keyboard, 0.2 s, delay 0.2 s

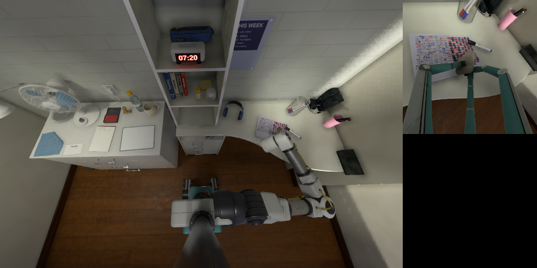R 548 908 340, 62 68 39, 53 0 -85, 13, tips 0 -28 198, 4 8 196, 0 2 194. Base. Camera 1015, -1 93 38, 100 1 0

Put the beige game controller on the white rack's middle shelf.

> z9 B -16 58 3.6
